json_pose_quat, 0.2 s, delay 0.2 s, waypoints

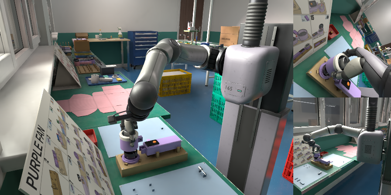R 564 -93 102, -1 0 -100, -29 -96 1, 50, tips 13 9 105, 21 72 106, 5 72 105, -8 35 47. Base. Camera 878 379 448, -59 -73 -35, -78 63 1
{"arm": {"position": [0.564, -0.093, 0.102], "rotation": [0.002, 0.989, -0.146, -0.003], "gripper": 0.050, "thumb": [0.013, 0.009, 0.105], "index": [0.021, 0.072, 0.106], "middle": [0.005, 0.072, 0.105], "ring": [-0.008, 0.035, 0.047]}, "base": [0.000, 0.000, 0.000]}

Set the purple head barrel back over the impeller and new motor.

{"arm": {"position": [0.565, -0.083, 0.092], "rotation": [0.000, 0.989, -0.148, -0.002], "gripper": 0.036, "thumb": [0.015, 0.039, 0.098], "index": [0.019, 0.056, 0.104], "middle": [0.005, 0.056, 0.102], "ring": [-0.009, 0.036, 0.047]}}
